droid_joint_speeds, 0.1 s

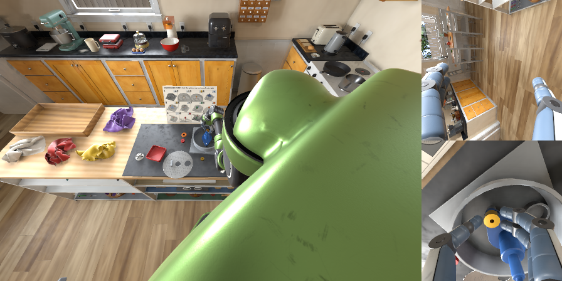R joints 47 20 71 32 -68 123, 491 -587 73, -1 1 -100, -100 -7 1, 27, tips 0 -23 146, 12 21 146, -12 21 146. L joints 30 -18 140 0 -107 0, 408 407 267, 71 41 -57, -49 -28 -82, 126, tips 0 75 145, 12 -74 147, -12 -74 147. Torso joints 768. Base. Head -54 56. Camera 75 -59 922, 33 -45 -83, -81 -59 0

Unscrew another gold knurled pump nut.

[0.02, 0.00, 0.00, 0.02, 0.02, 0.03, 0.78, 0.000, 0.000, 0.000, 0.000, 0.000, 0.000, 0.000, 0.000, 0.000, -0.01, 0.00, 0.00, 0.00, 0.00, 0.01, 0.00, 0.000, 0.000, 0.000, 0.000, 0.000, 0.000, 0.000, 0.000, 0.000, 0.000, 0.000, 0.000, 0.00, 0.00, 0.00]
